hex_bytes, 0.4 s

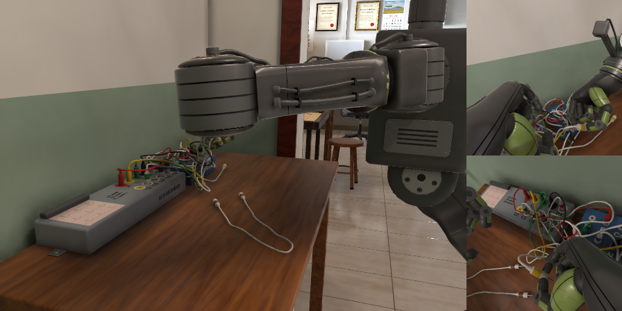R -28 216 1009, 32 63 -71, -90 43 -3, 1, tips 18 35 106, 19 57 107, 7 44 63, -10 42 56, -22 41 51. L -60 149 935, -1 77 64, 81 38 -44, 22, tips 17 -21 107, 17 -73 108, 6 -43 74, -10 -40 66, -21 -39 59. Base. Camera 333, 0 23 97, 100 -1 0

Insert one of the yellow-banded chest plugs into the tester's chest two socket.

90F8847AFA6384B67AFED80380D80380B7ED7FD80080C7F480580F7F180080080095A7EB9B68047FA806C64800800800800800800800800800800800800800800800800800800
